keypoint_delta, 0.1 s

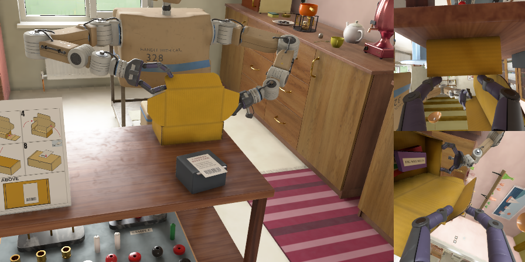R -71 464 1318, 98 20 1, 19 -94 27, 23, tips 0 -20 146, 0 19 147. L 118 613 1425, -90 33 -29, 31 0 -95, 70, tips 0 44 146, 0 -43 147. Base. Camera 1497, 3 44 90, 100 -6 0

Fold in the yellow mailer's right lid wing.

R498498497499507510502495492t500500500i500501500 L500509501502503497499503506t500501500i500498500 B500500500
